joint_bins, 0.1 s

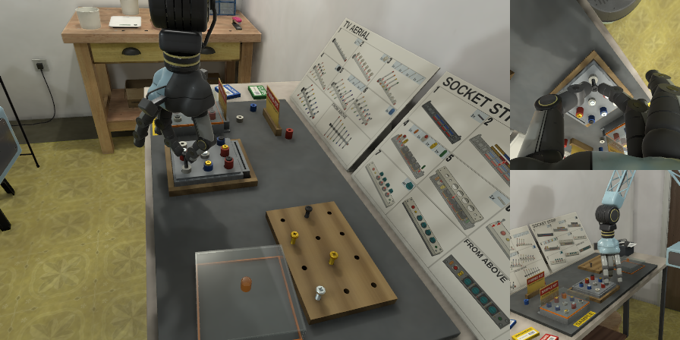R joints 2 37 50 130 -49 34 -55, 417 321 103, -4 3 -100, -76 65 5, 9, tips 0 -18 175, 30 95 176, 0 15 177, -30 95 176. Torso joints 567. Camera 434 -233 483, 19 77 -61, 98 -18 7

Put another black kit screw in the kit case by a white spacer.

126 129 126 128 126 126 130 0 128 128 128 128 128 128 128 128 128 128 128 128 128
